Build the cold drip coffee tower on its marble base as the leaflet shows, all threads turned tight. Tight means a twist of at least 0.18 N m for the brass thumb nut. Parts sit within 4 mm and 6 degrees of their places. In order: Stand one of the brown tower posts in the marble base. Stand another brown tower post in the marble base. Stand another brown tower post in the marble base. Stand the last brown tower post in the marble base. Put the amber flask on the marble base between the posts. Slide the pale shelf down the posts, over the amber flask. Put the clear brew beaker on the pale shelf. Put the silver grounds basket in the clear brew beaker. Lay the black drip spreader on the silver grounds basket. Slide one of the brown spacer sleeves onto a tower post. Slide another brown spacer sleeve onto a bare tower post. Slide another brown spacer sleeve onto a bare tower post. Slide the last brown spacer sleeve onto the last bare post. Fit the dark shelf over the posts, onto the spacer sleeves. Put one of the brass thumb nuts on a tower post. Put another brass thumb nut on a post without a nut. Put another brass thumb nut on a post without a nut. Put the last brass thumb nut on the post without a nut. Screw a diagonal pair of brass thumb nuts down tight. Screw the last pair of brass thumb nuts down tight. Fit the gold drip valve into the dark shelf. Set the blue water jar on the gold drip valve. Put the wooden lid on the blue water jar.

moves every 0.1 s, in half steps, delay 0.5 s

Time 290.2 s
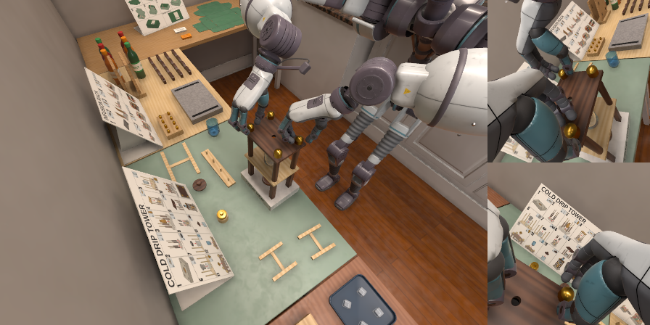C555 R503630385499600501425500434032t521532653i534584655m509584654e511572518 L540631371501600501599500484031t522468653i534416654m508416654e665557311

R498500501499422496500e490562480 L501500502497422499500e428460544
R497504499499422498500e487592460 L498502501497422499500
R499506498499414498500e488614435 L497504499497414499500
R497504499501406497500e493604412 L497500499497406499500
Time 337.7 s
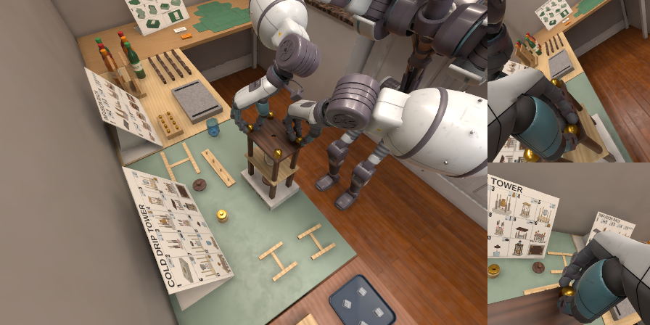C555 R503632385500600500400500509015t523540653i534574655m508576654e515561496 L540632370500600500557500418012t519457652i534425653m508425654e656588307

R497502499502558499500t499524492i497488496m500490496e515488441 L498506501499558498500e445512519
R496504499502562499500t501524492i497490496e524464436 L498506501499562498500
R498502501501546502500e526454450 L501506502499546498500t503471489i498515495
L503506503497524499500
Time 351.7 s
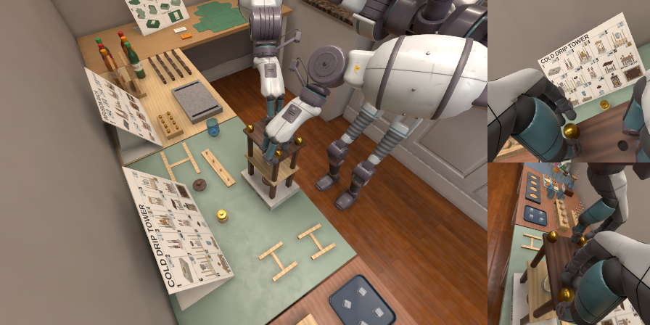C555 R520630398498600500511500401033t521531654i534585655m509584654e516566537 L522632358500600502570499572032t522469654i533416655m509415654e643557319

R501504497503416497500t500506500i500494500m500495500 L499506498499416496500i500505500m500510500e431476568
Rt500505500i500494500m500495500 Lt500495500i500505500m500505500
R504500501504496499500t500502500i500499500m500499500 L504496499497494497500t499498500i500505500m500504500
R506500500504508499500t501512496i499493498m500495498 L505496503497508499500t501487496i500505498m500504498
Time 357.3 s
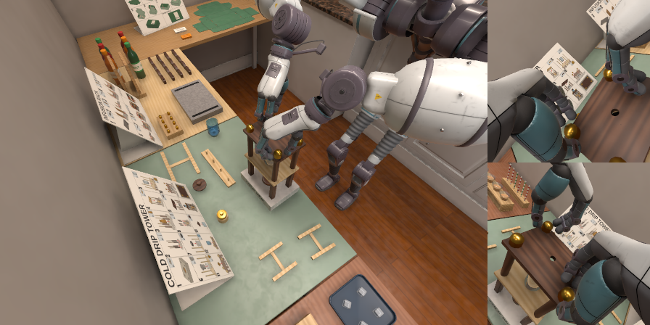C555 R520631398499600501449500414032t522532653i534584655m509585654e519553532 L522632358500600501599500515032t521468653i534416654m509416654e653565312

R497504499501426497500 L497500499497426499500e434474544
R501502497501422497500 L499502498497420499500
R501502497501416497500 L500502500497414499500e423484554
R502504499501408496500t500503500i500496500m500497500e479542427 L500504500499406496500t500496500i500502500m500502500
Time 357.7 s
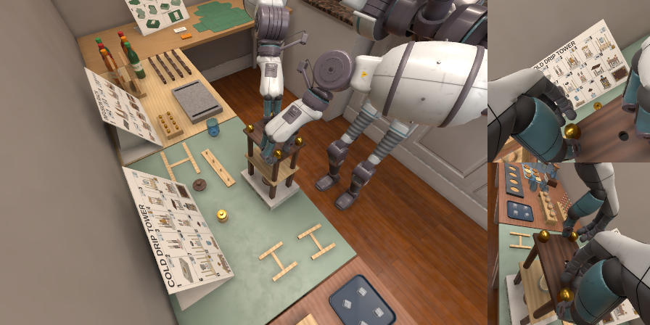C555 R520630398498600500495500400032t522532653i534584655m509585654e518560537 L522631358500600501580499560032t521468653i534416654m509416654e646560317

R501504497503398495500t500506500i500494500m500494500 L498502501499396496500t500494500i500505500m500506500e410486573
R501502497503406497500i500493500m500495500 L498502501497406497500i500508500m500505500e420478573
R501504497503446497500t500505500i500493500m500495500 L498502501497446497500t500495500i500504500m500505500
Rt500499500m500495500 L502500499497484497500t500501500i500504500m500505500
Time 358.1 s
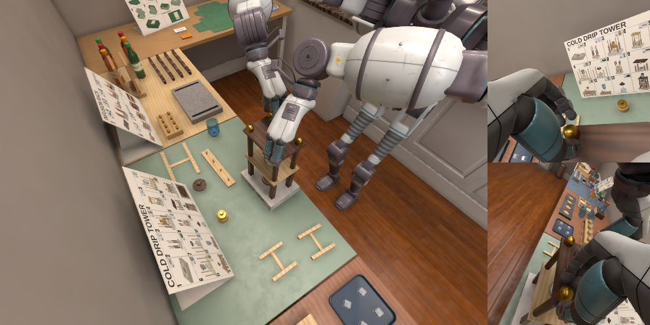C555 R520630398498600500546501411032t522532653i534584655m509585654e514573533 L522631358499600501540499592032t521468653i534416654m509416654e634555324

R504498501504506499500t500508498i499495498m500497499 L504498499499504498500t500498499i499500500m500501500
R506500500502524499500t501518494i498491496m499494496 L504498501500524500500t502487496i499505498m500504497e515488493
R502500499502562499500t502525492i498490496m499492496 L500500500500562500500t503475492i498510496m500509495
R500498500500592500500t503521493i498491497m500494497e515474588 L500498500498592501500t503468489i498514495m499513494
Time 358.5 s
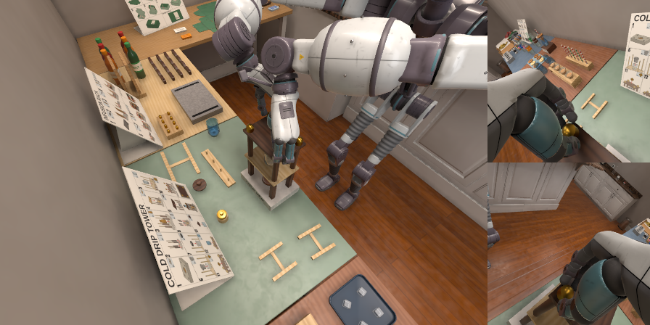C555 R520631398499600498590500456022t522537653i534578655m509579655e510580518 L522632358499600501477499597022t521464653i534422654m509421654e618553336

R503496501498600501500t504521493i498489497m500494498 L504496499498598501500t503471489e581516432
R506496500498592501500t505524492i498487496m500492497 L505496496501592502500m499513495
R506498498497584499500t505527490i497485495m499490496e522454556 L503496495503584501500t502472489e578522442
R501496497498576501500t505528489 L501496496503578501500i498514495
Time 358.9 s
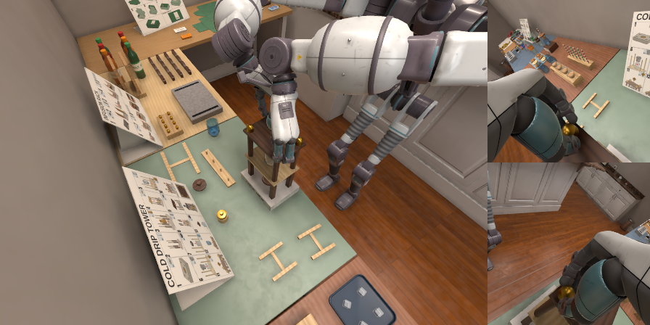C555 R520632398500600500586500448016t521539653i534576654m509575653e510580517 L522632358500600501485499599017t522462653i533425654m509424653e617552337

R502496499498572501500t505528490 L501496497501572504500t500472489
R502498499498570501500t505526491i498487495m500492497e517448514 L501496497501570504500e565528459
R503498497498570501500t505525491m500493497 L499496496503570501500t500473490i498513496
R503498497499570503500t505523492i498488496e506472492 L499496496503572501500e551526469
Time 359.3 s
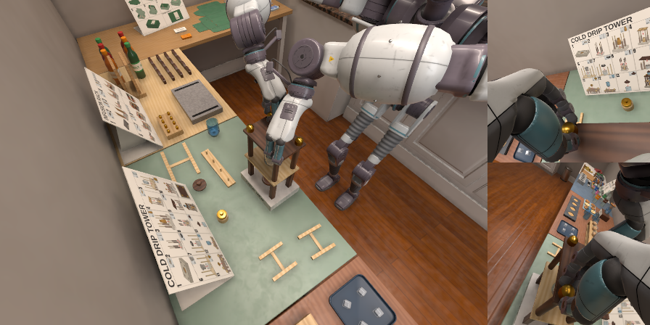C555 R520632398500600501536501407014t520540652i534575654m509574653e513574532 L522633359502600500548500588014t523459652i533425654m508424653e631553327

R503498497499570503500t505522492i498489496m500494497e495504483 L499496496503572501500
R501498497501572502500t506521493 L499496496503572503500t500475491i499512496m500512495
R501498497501572502500 L497496499503572501500t500476491m500511495
R501496496501574502500 L499496496503572501500t500477491i499510496
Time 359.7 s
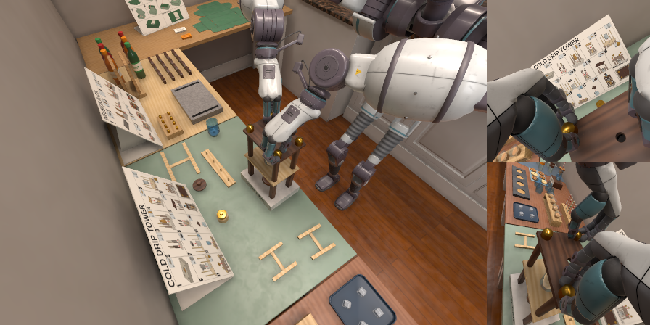C555 R520632398501600501487501401014t520540652i534575654m508574653e517564537 L522633358501600499584500554014t523459652i533425654m508424654e644557318

R503498495501574502500e498466434 L499496498503572501500t500478492m500510495
R501498496501574502500t505522492i497488496 L499496498503572501500i498509497e491578486
R501498497503572501500 L499496498503574501500t500476491i498510496m500511495
R501498497503576501500t506523492m500493497e503470409 L497496499503576501500
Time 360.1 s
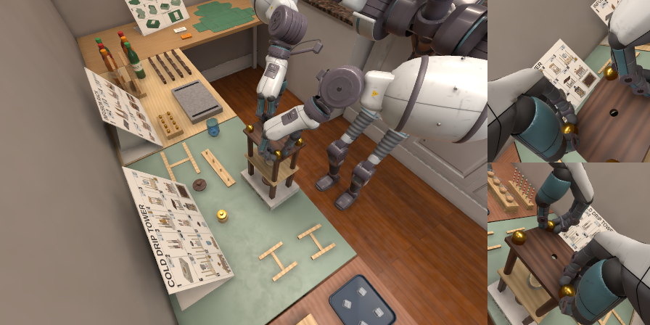C555 R520632398501600500442500418014t520540652i534575654m509574653e517562535 L522633358501600499600499507014t522460653i534426654m508424654e652563313

R501496496503580501500t506524491i498486495m500492497 L497494499502582499500t500473491i498513496m500514495
R501496497503586501500t506525491e508470399 L498496501502586499500t500472489i497514495m500514494
R501498497503596501500e510480392 L498496501502594499500m500515494
R501498497504604501500i497486495e524462383 L498496501499604498500t501474491i497512496m500513494
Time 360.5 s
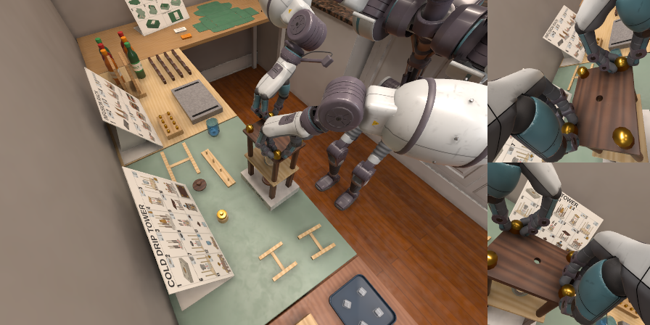C555 R520632398500600499410500457014t520540652i534575654m509574653e516557523 L522633358500600499591499459014t522460652i534426654m508424653e653574310

R499498498504612499500t506524492e537446385 L499496503499612498500t501476492i498511497m500513495
R499496498504612499500e550432392 L499496504499612498500t501477492m500512495
R500496500503580501500e539452425 L499496504499580498500t500478492i498510496
R502494499503538501500t505522492i497487495m499493497 L499496504499538496500t500480493i498509496m500511495
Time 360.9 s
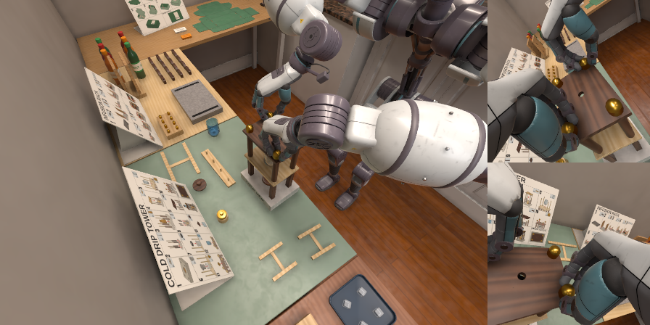C555 R520632398501600499401501511014t521541652i535576654m509574653e517552507 L522633358499600500555500416014t521459652i534426654m508424654e645586311

Lt500481494i499508497m500510496
Rt505521493 L501496502497502499500t500480494
R500496500t504516495i498489496m500496498 Lt500478493i498509497m499511496
Rt504515496i498489497m500497499 Lt500479493i498509497
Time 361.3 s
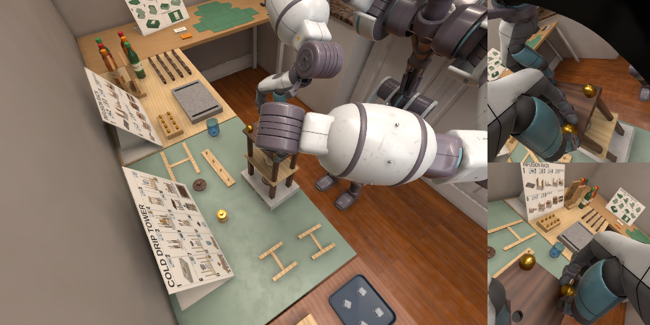C555 R520632398501600499434501576014t521541652i534576654m509574653e523543486 L522633358499600501484501401014t521460653i533426654m509424654e625590321

L501496502
Rt503514496i498490497 Lt500483495i499507498m500509496
R501496502500498500500t501506498i499496498m500498499 L501496502500498500500t500493498i499503499m500504498
R501496502500492500500t500500499i500500499m500500499 L501494502500492500500t500501500i499500500m501500500
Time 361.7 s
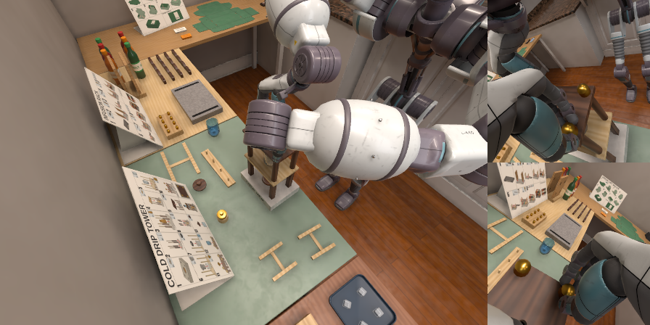C555 R520632398500600500441500581014t522541652i534576654m508574653e526540481 L522633358500600501476501403015t521460653i534426654m509424654e620590325

R501496502500458500500t500499500m500501500 L500494500500458500500i500499500m500499500
R500494500500418500500i500501500e495488558 L500494500500418500500i500499500e579496450
R501494502500394500500t500499500m500501500 L503494501500392500500t500499500i500499500m500499500
R503494501498388501500t500499500i500503500m500502500e488498602 L504494501501388502500t500501500i500498500m500498500e612478442
R503498501498394501500t500495500i500506500m500506500 L503500501503394503500t500505500i500494500m500494500
R501500502498404501500t500494500i499506500m501508500e486518607 L500500500503404503500t501507500i500492500m500493500e587462464
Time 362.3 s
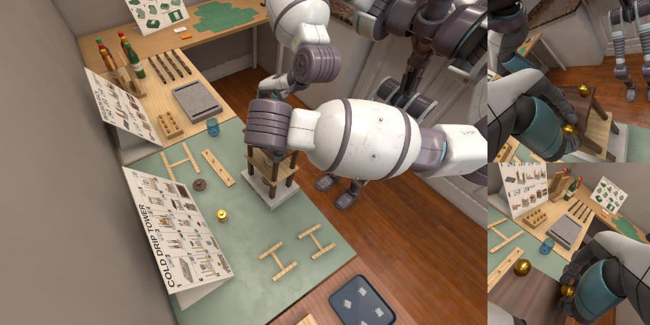C555 R520632398500600500439500579017t522539653i534578654m508575653e526540482 L522633358500600500478500403017t521461653i534426654m509423654e620590324

R498502501497412499500i499503500m501507501 L500502500503412503500t501505500i500494500m500495500
R498500501497420499500m501503501e490528600 L500500500501418504500m500499500
R499500503497424499500m500500501 L503500501501424504500
R501500502497426499500 L503498501499428503500e528438502
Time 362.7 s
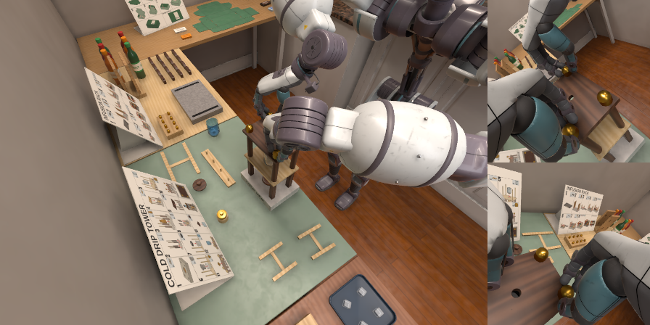C555 R520631398500600501404500527020t522538653i534579654m508577653e524539496 L522632358502600499540498409020t521463653i534423654m509421655e637588315

R501502502497428497500e495538577 L502500499499428503500
R498500501497428497500t500500501 L498500501499426503500t500499500e499462509
R498500501497428499500 L498502501500426500500
R497502499497428499500 L500504500500428500500
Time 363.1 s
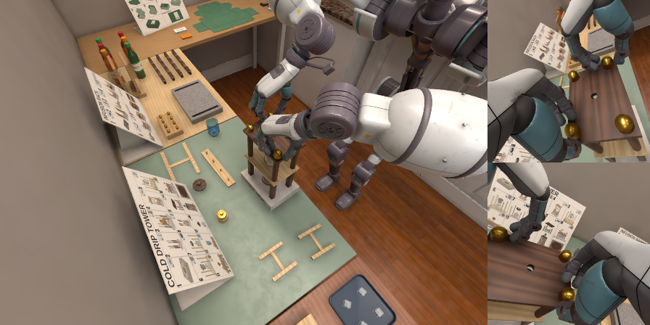C555 R520631398500600502406500466032t521532653i533584654m509585654e521544515 L522632358501600500587499450033t521469653i534416654m509414655e651579310

R497502499497430497500e494536535 L499500498498430501500
R498502501499432496500 L500500500498430501500
R500498500499432496500e484560516 L498498501497430499500e449466531
R500502500499432496500 L501504502497430499500
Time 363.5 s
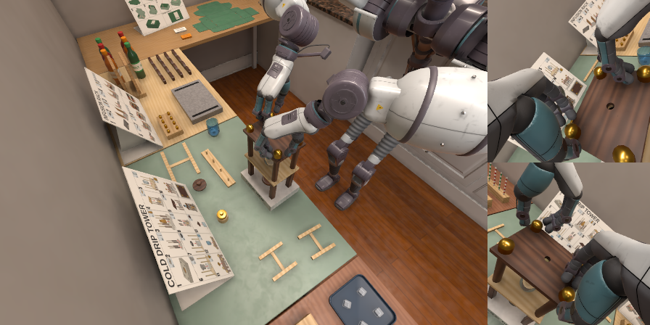C555 R520631398499600501435500424032t521532653i533584654m509584655e520550529 L522631358500600500600500498033t521469653i534416654m509415655e654568311

R496504501499430496500 L498504501497430499500
R497502499499428498500 L498502501497428499500e435476541
R499504498501422497500 L500502500499422496500
R501502497501416497500 L500500500497416497500e419484555
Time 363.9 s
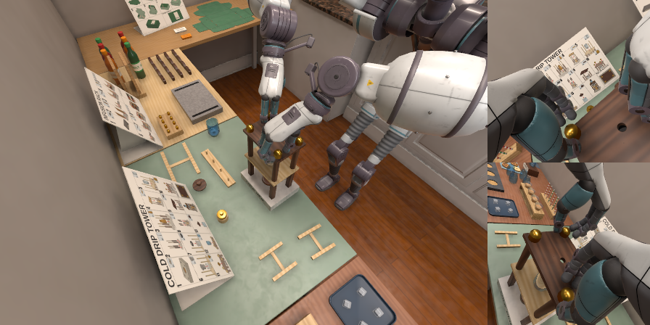C555 R520630398498600501478500402032t521532654i533584654m509584655e519557536 L522631358499600501589500545032t522468653i534416654m509415655e648564314

R500504500501408497500t500504500i500498500m500497500 L500504500499408496500t500497500i500502500m500503500e417492558
R501502497503398497500t500506500i500495500m500494500 L500504500499396496500t500495500i500505500m500507500e411468578
R501504497503406497500i500492500m500495500 L500504500499404496500i500508500m500505500e423444587
R503502497503444497500t500505500i500496500m500495500 L498498501497444497500t500496500i500504500m500505500
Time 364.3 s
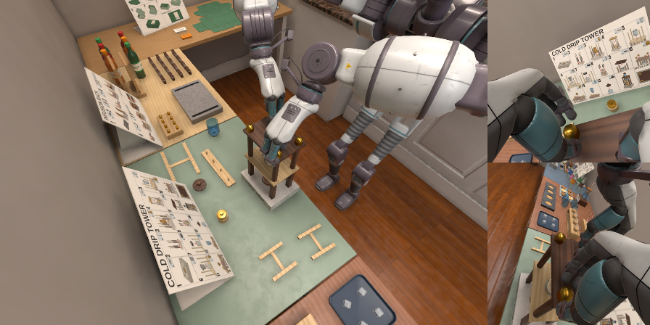C555 R520631398498600500526500404032t521532654i533584654m509584655e515569535 L522632358499600501558499582032t522468653i534416654m509415655e637560321

R502500499504484499500t500500499i500496500m500495500 L502498499497484497500t500501500i500504500m500505500
R504500501502506499500t500509498i500497499m500497499 L506500498497504499500t500497499i499500500m500502499
R504500499502524499500t502517495i499492498m500494497 L504498499497524499500t501485496i499506498m500506497
R503500501502562499500t503524492i498490496m499492495e509488560 L500500500500562500500t502472491i498511496m499510495e545488469
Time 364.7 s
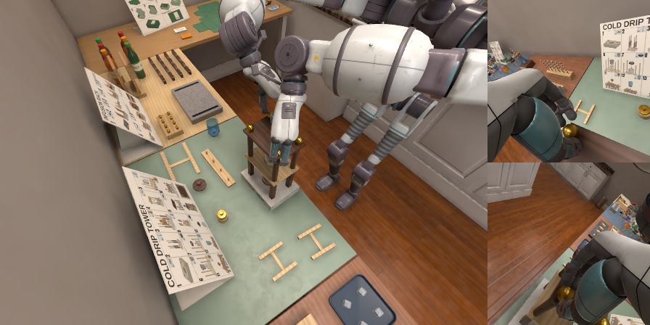C555 R520631398499600499578500437027t521535654i533582654m509582655e511578523 L522632358499600502499498600027t522466653i534418654m509418655e622557331

R500500500500592500500t503526491i498489496m499491496 L500500500500594500500t503469488i498513495m499513494e572498444
R504498501498600501500t504527490i498487496m499491496 L504498499501600502500t503470489i498514496m499514494
R506496498497592499500t504528489i498485495m500490496e521458573 L505496496501592502500
R505496496497584499500t505528489 L501496496501584502500t501472490m500514494
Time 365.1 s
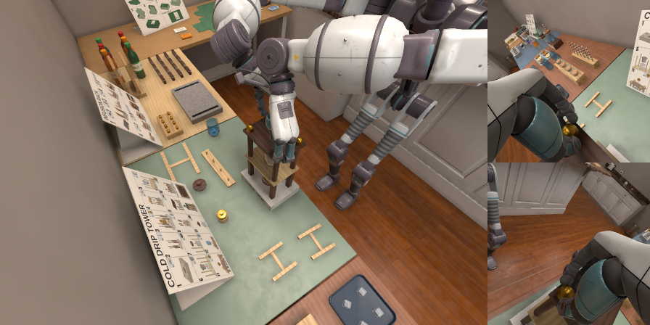C555 R520631398500600499590500457019t521537653i534578655m509576655e510579515 L522632358500600501476499597020t522464653i534423654m509424655e617551338

R503496497496576501500 L499498496501576502500i497514495
R504498499496572501500e521446527 L501498497503572501500t500474490i497513495m500513494
R504498499498570501500t506527490i497487495m500491496 L501498497503570501500t499478492i498510496m500511495e563528459
R503498497498570501500t505526490e514456504 L501498496501570502500t499479493m500510496
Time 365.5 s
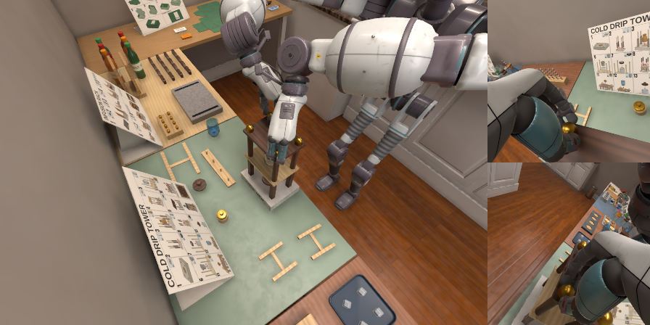C555 R519632398499600501556501417015t520541652i534577654m508574653e512575528 L522633359501600500528500596014t523459652i534425654m508424654e628551330

R503496495498570501500t505525491m499492496e501490497 L499496496501570504500t499480493
R503498495498570501500e493508485 L499496496503568503500t498480493i498510497
R503498495498570501500 L499498498503570501500
R503498495501572502500 L499496498503572501500
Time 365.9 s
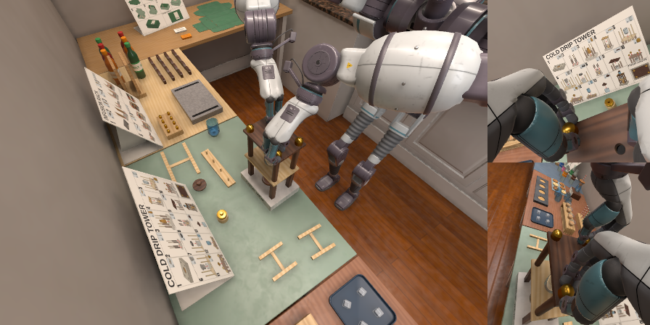C555 R519632398500600501506501400014t520541652i534577654m509574653e516566537 L522633358501600499573499568014t524460653i533425654m509424654e641555321

R501498496501572502500t506527490i498485495m500492496e499468444 L499496498503572501500e515540481
R501498496501572502500 L497498499503572501500
R501498496501572502500e500464427 L497498499503572501500e491570486
R501498496501574502500 L497498499503572501500
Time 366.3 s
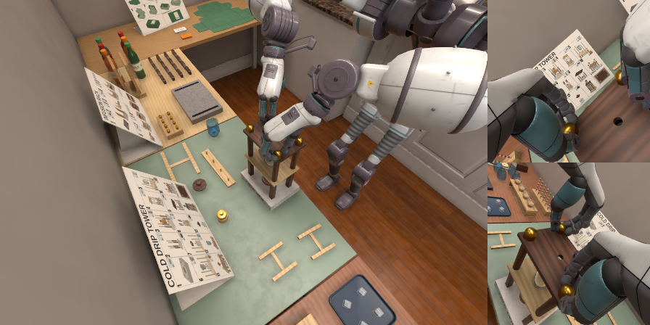C555 R520632398501600500459501409014t520541652i533577654m508574653e517562536 L522633358501600499596499527015t523460653i534425654m509424654e651560315

R501498496501576502500e505464410 L499498498502576499500
R501498496503582501500 L498498501500582500500
R499498496503586501500e509472396 L498498501502586499500e439546519
R499498496503594501500 L498498501502592499500
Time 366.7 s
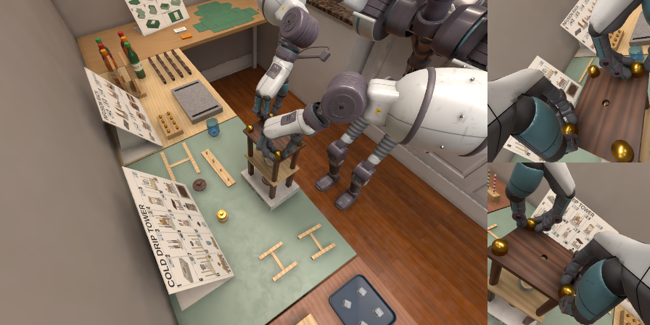C555 R520632398501600500421501439014t520541652i533577654m508574653e517558527 L522633358501600499597499478015t522460653i534425654m509424654e654568311

R499498498503602501500e518476390 L498498501499602498500e405528545
R499498498503610501500e533456385 L499498503499610498500
R499496498504614501500e550434386 L499498503499614498500
R499496498504586501500e545444417 L499498504499584496500
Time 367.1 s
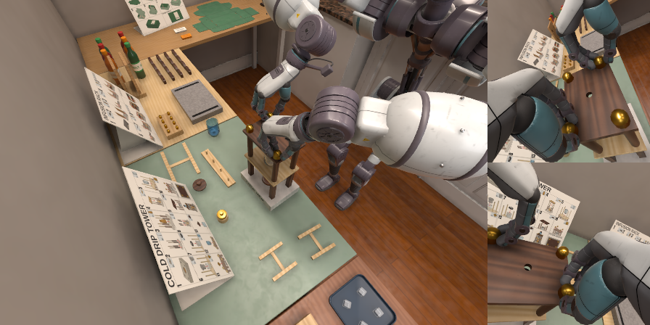C555 R520632398501600499401501487014t520541652i534577654m508574652e517552512 L522633358500600499573500432015t522460653i534425654m509424654e648582310

R500496500503542501500 L499496504499542496500
hold
R501496502
hold
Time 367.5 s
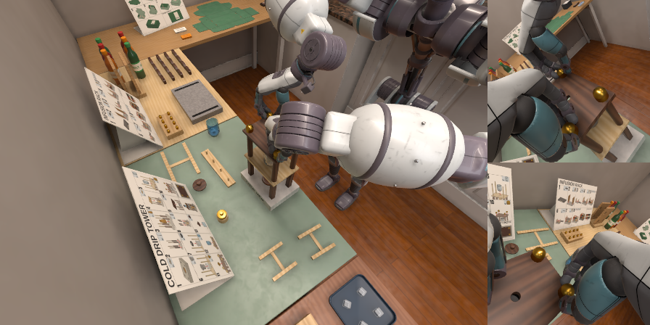C555 R520632398501600499415502553014t521541652i534577654m508574652e520547492 L522633358498600500514500401015t522460652i534425654m509424654e631588318

hold
R500496500500498500500t504517494i498489496m500495498 L500496500500498500500t499487496i499507498m500507497
R500496500500488500500t501504499i500497499m500499499 L500496500500488500500t500497499i500502499m500502499
R500494500500452500500t500499500i500501500m500501500e499488530 L501494502498450501500t500501500i500499500m500499500e549494468
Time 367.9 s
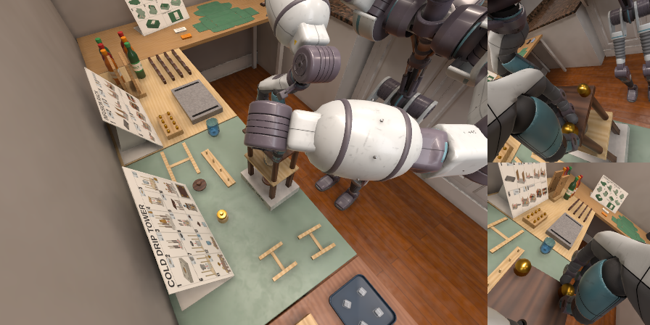C555 R520632398501600499440501580014t520541652i534578654m508574652e526540482 L522633358499600501476501403015t522460652i534425654m509424654e620589325

R500494500501412502500 L503494501498412501500
R501494502501390502500t500499500i500501500m500501500e490490589 L504494499501390502500i499499500m500499500e608484437
R503498503498390501500i500501500 L504498499503388501500t500500499i500499500m500499500
R501498502498398501500t500497500i500503500m500503500e486512607 L500498500503396503500t500503500i500496500m500497500e599464456
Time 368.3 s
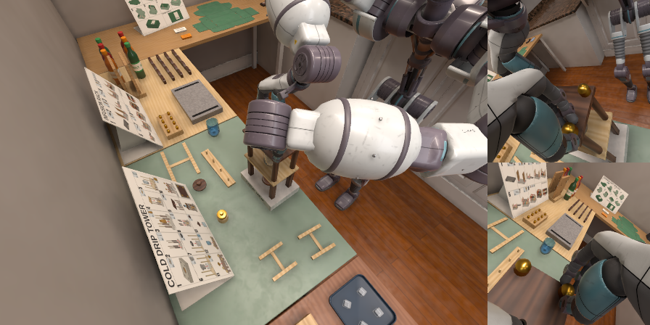C555 R520632398501600500440501580015t521541652i534578654m508574653e526540482 L522633358500600501477501403015t522460653i534425654m509424655e620589325

R498500501497406499500t500494500i500506500m501507501 L498502501503406503500t500507500i500493500m500493499
R498500501497414499500m501509501e488526600 L500500500501414504500
R501502502497420499500t501496500i500502500m501506501 L502502499501420504500t500503500m500497499
R501500502497426499500t501498501i500499500m501502501e492532588 L503498501501424504500e535436499
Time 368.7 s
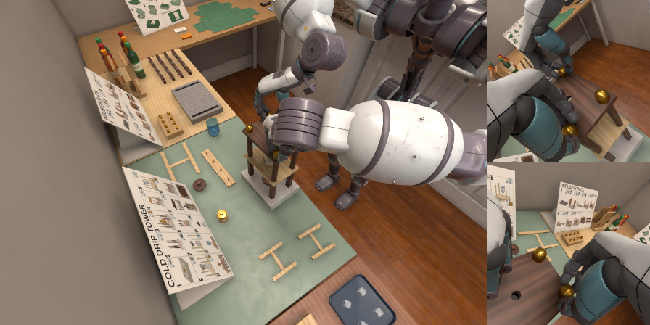C555 R520631398500600501405500532019t521539653i534580654m508576653e525538492 L522632358501600499535499406020t522462653i534423654m509421655e633587317

R501502502497428499500 L503502501501426502500m500501500
R498500501497428497500m500499500e495538577 L500500500498428501500t500500501
R498502501497428497500 L498500501498428501500e495460512
R496502501497428497500 L498500501498428501500
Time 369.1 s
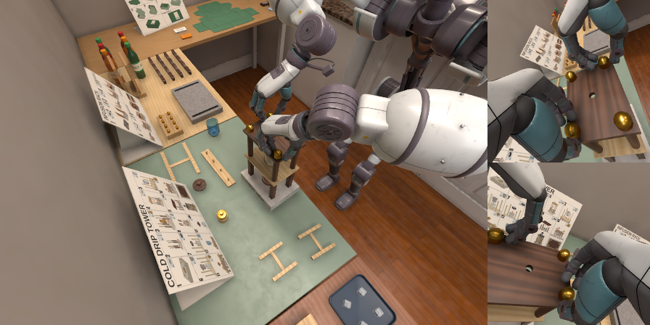C555 R520631398499600502405500469031t520534653i534586654m508584654e522542512 L522632358501600500584499446032t522468653i534417654m509415654e649579311

R498502501497430497500 L499502498498428501500
R499500498497430497500e494536529 L499500498498430501500
R499500498499432496500e488550521 L500500500498430501500
R497500499499432498500e477582514 L500502500497430499500e450466533
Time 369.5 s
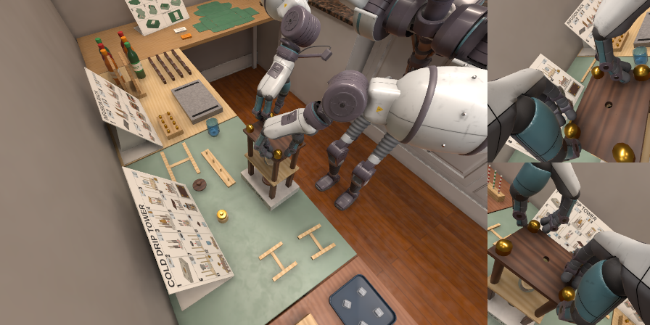C555 R520631398499600501432500427032t521532653i534584654m509585654e520548527 L522632358501600501600499494032t522468653i534416654m509416654e654567311

R498502501499430496500e472598505 L499502498497428499500
R496502501499428496500 L496500499497428497500
R498504501501426496500 L498504501497424497500e429476548
R501502497501420497500 L500502500497418497500
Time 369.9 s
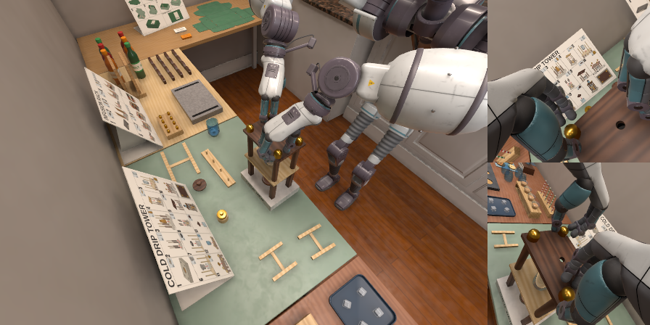C555 R520631398498600500475500403032t521532654i534584654m509584654e519555536 L522632358500600502591499542032t522468654i534416654m509416654e650561314

R503500497501414497500t500501500 L501500497497414499500t500499499i500499500m500499500
R503502497503404497500t500505500i500497500m500497500e479540419 L499502498497404497500t500495499i500503500m500503500e414500559
R501502496503394497500t500506500i500493500m500493500 L497504499497394497500t500495500i500506501m500507501e410486574
R501502496503416497500t500506500m500491500 L498504501497416497500t499495500i500510500m500510500e428474571
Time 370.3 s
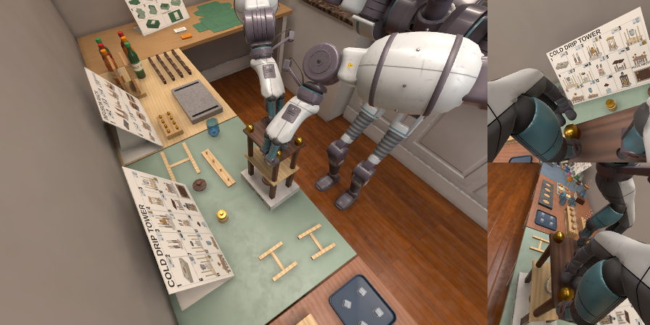C555 R520631398498600499524500403032t521532654i534584654m509584654e515570537 L522632358500600502560499580032t522468654i534416654m509416654e640556321

Rt500500499i500495500m500495500 Lt500502500i500505500m500504500
R504502501503494497500t500501499m500499500 L502500499499494496500t500501500
R506496500502508499500t501513496i499494498m500497498 L504496501499506498500t501488497i499505498m500505498
R504498501502536499500t502525493i498490497m499491496 L503498501500534500500t502475492i498511496m499511495e519490488
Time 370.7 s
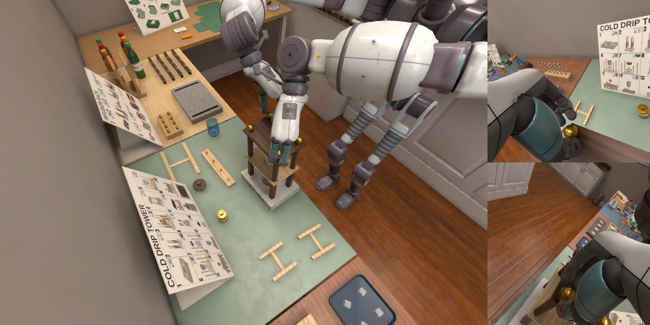C555 R520631398498600499576500435028t521535654i534583654m509583654e511579526 L522632358499600502502498600028t522466653i534417654m509417654e625554330

R500500500502574499500t503529491i498488496m499489495 L500502500500574500500t503468489i498514495m499514494
R500498500500598500500t504530489i498487495m499490495e516470589 L502500499500598500500i498514495m499514494e578506435
R506498500498596501500t504529489i497485495m500489495 L506498498500596500500
R506498498497590499500i497486495e520456569 L503498497501590502500
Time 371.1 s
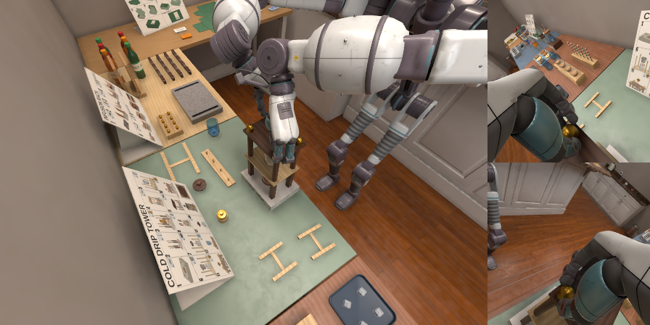C555 R520631398500600499590500457020t521536653i534577655m509577654e510582515 L522632358500600501476499597022t521466653i534424655m509422654e617551338

R503498497497582499500t505527490m500490496 L501500496501582502500
R503498497497576499500t506526490m500491496 L501500497501576504500t502473490e573518452
R504498499498572501500 L501500497501572504500
R503498497498570501500t505524492i498488496m500492497 L499498498503570501500t502475491i497512496m499513494
